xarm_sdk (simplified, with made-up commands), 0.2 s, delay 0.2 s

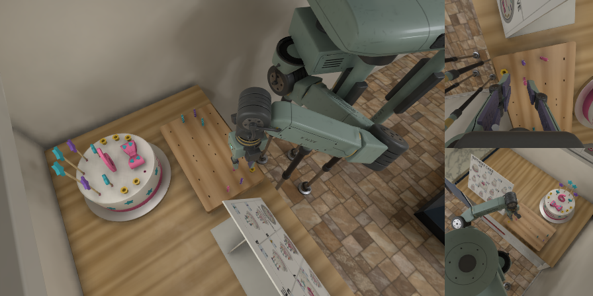R 442 276 983, 1 1 -100, 98 19 1, 32. Base. Camera 553 539 1591, -9 -46 -88, -99 16 1
arm.set_servo_cartesian([441.9, 275.8, 982.9, 179.6, -0.4, 100.8])
arm.set_gripper_position(227)
base.move(0.0, 0.0, 0.0)

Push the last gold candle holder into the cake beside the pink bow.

arm.set_servo_cartesian([407.1, 273.8, 972.0, 180.2, -0.4, 102.2])
base.move(0.1, 0.0, 0.0)
